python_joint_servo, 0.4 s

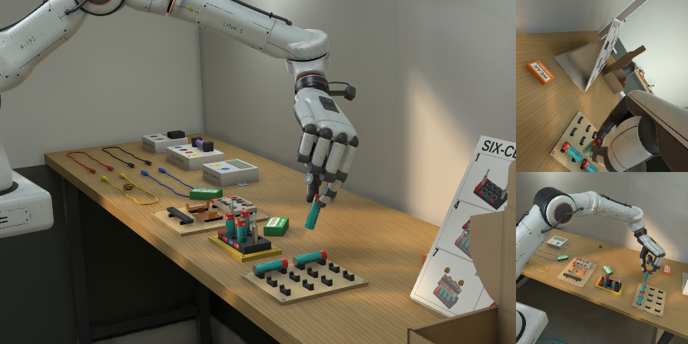R joints 31 47 68 -69 83 52, 568 -478 143, -33 0 -95, -8 -100 2, 3, tips 22 48 177, 22 84 178, 9 62 97, -14 58 86, -30 57 78. Torso joints 510. Camera -331 -1728 567, 51 83 -24, 85 -53 -3
arm.servo_j([0.534, 0.824, 1.180, -1.211, 1.444, 0.915])
arm.gripper.move(0.003)
arm.move_thumb(0.022, 0.048, 0.177)
arm.move_index(0.022, 0.084, 0.178)
arm.move_middle(0.009, 0.062, 0.097)
arm.move_ring(-0.014, 0.058, 0.086)
arm.move_little(-0.030, 0.057, 0.078)
torso.move(0.510)

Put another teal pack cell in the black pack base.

arm.servo_j([0.451, 0.484, 1.657, -1.156, 1.197, 1.314])
arm.gripper.move(0.000)
arm.move_thumb(0.023, 0.053, 0.176)
arm.move_index(0.023, 0.080, 0.177)
arm.move_middle(0.009, 0.063, 0.095)
arm.move_ring(-0.015, 0.059, 0.085)
arm.move_little(-0.030, 0.058, 0.077)
